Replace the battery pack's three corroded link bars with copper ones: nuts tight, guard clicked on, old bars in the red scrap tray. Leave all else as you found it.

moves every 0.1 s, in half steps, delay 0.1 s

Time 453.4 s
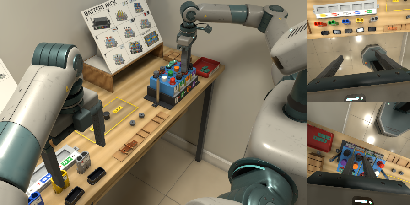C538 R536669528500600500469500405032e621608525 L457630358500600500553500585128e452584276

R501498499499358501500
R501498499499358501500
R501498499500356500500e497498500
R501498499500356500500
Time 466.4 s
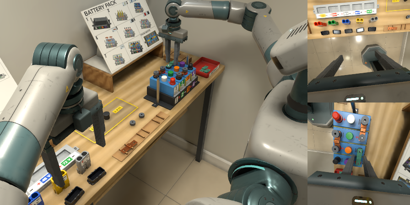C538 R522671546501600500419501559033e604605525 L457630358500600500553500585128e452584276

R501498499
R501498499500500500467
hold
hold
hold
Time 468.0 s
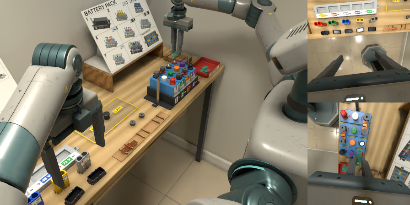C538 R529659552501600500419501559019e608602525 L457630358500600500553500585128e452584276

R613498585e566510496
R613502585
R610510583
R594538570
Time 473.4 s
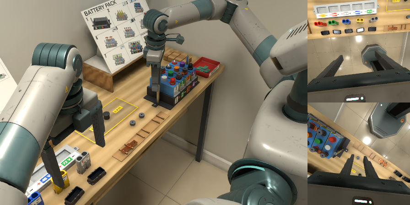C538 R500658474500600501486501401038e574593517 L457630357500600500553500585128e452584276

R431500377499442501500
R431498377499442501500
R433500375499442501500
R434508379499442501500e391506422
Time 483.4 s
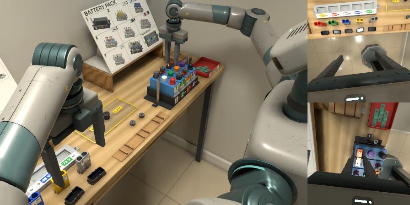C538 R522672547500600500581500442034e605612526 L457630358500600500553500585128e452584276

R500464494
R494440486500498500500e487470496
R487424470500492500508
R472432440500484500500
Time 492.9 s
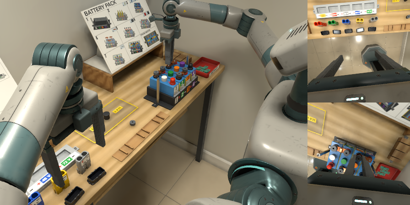C538 R518667541500600500540500592023e601612526 L457630358500600500553500585128e452584276

hold
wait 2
R501502499
R501506501
R501510501
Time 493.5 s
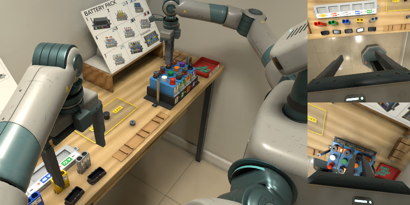C538 R518667541500600500540500592023e601612526 L457630358500600500553500585128e452584276

R501510499501508501500
R501506499501546501500
R501502499500590500500
R501500499500622500500e492496500
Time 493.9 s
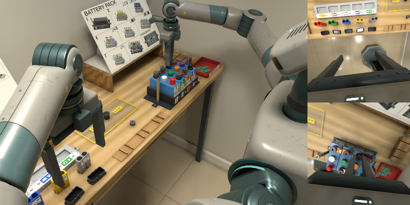C538 R518669541500600500546500589023e602613526 L457630358500600500553500585128e452584276

R501500499501634499500
R501500499501638499500
R501500499501640499500
R501500499501642499500e496494499
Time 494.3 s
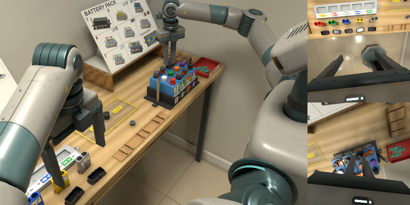C538 R518669541500600500593500536023e601612526 L457630358500600500553500585128e452584276

R501500499500642500500
R501500499500640500500
R501500499500640500500
R501500499501640499500
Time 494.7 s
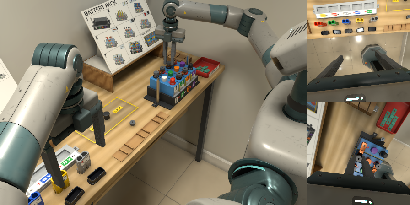C538 R518669541500600500590500456023e602612526 L457630358500600500553500585128e452584276

R501500499501640499500
R501500499501640499500e496494499
R501500499500642500500
R501500499500642500500
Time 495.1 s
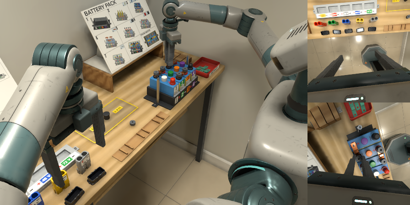C538 R518669541500600500530500405023e601612526 L457630358500600500553500585128e452584276

R501500499500642500500
R501500499500640500500
R501500499500640500500e492496500
R501500499500640500500
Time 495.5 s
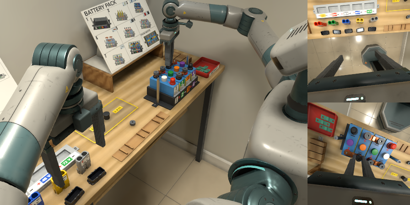C538 R518669541500600500451500413023e601611526 L457630358500600500553500585128e452584276

R501500499500640500500
R501500499500640500500
R501500499500642500500
R501500499500642500500e492494500
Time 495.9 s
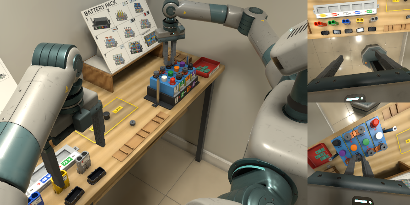C538 R518669541500600500403500475023e602611526 L457630358500600500553500585128e452584276

R501500499500642500500
R501500499500640500500
R501500499500640500500
R501500499499640499500
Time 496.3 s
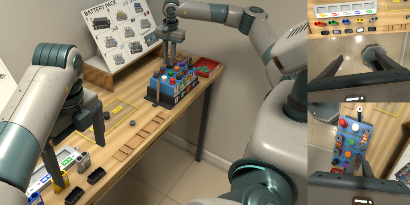C538 R518669541499600500416500554023e602610526 L457630358500600500553500585128e452584276

R501500499499634499500e493494499
R501500499499596499500
hold
R501500499500518500500
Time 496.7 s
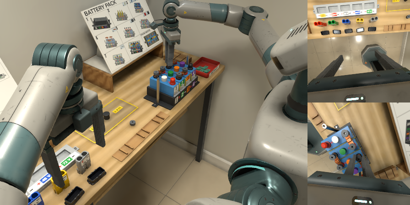C538 R518669541499600500475500597023e602609526 L457630358500600500553500585128e452584276

hold
hold
hold
R501498499500494500510
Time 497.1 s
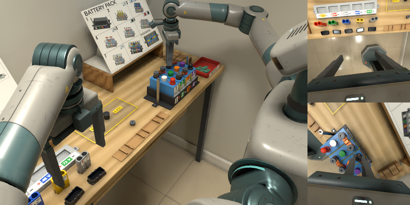C538 R518669541499600500483500599023e602609526 L457630358500600500553500585128e452584276

R501496499500484500508
R501496499500446500500
R501494499500404500500
R501496499500374500500
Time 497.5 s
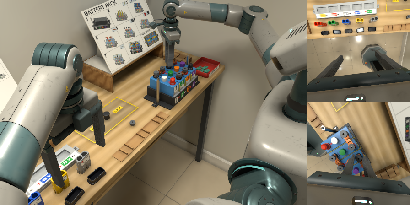C538 R518669541499600500467500594031e602609526 L457630358500600500553500585128e452584276

R501496499500360500500
R501498499500358500500e492500500
R501498499500358500500
R503498497500358500500
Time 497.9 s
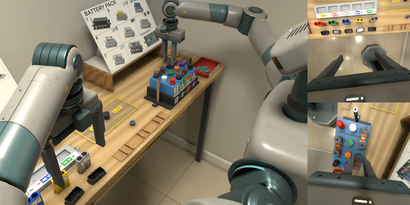C538 R518669541500600500410500543031e601610526 L457630358500600500553500585128e452584276

R503498497499358501500
R500498497499356501500
R501498499499358501500e499502499
R501498499500358503500
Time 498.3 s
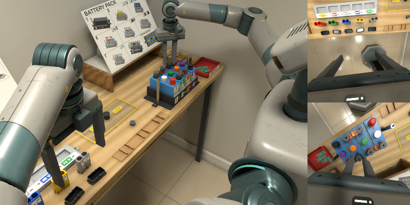C538 R518669541500600499407500463031e601611526 L457630358500600500553500585128e452584276

R501498499501358501500
R501496499500356500500
R501498499500356500500
R501498499500358500500e494500500
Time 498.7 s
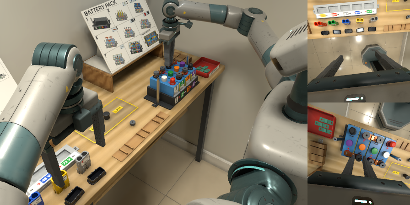C538 R518669541501600500465500406031e601611526 L457630358500600500553500585128e452584276

R501498499499358501500
R501498499499358501500
R501498499499358501500
R501498499500358500500
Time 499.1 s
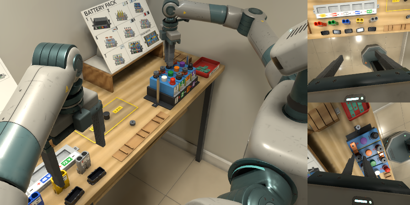C538 R518669541500600500545500411031e601611526 L457630358500600500553500585128e452584276

R501498499500358500500e492500500
R500498497500356500500
R500498497500356500500
R501498499500356500500
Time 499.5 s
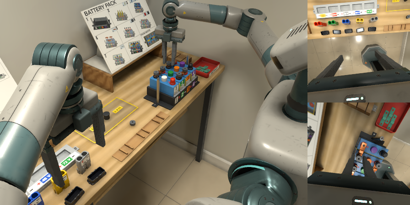C538 R518669541500600500596500472031e601612526 L457630358500600500553500585128e452584276

R501498499500364500500
R501496499499400501500
R501496499499440501469
R503498497500478500500
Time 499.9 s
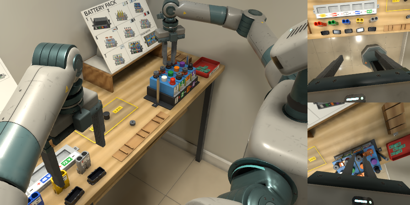C538 R518669541500600500591500542031e601613526 L457630358500600500553500585128e452584276

R503498497500506500500e499494499
R503498497501552499500e496492499
R503498497500596500500
R503498497501628499500
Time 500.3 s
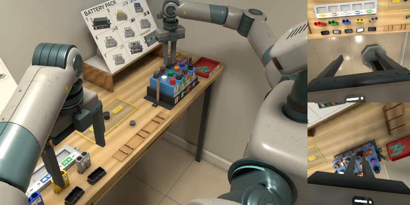C538 R518669541500600500594500533024e602612526 L457630358500600500553500585128e452584276

R501498496501640499500
R500498497501644499500
R500498497500644500500e496494499
R500498497500644500500
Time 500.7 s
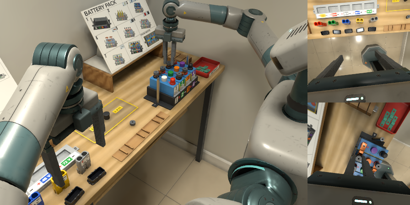C538 R518669541500600501589500455024e601612526 L457630358500600500553500585128e452584276

R500498497500644500500
R501498499500644500500
R501498499500644500500
R501498499500644500500e492496500
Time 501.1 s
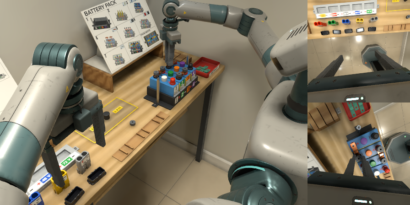C538 R518669541500600500527500404024e601611526 L457630358500600500553500585128e452584276

R500498497500644500500
R500498497500644500500
R500498497500644500500
R501498499500644500500e492496500
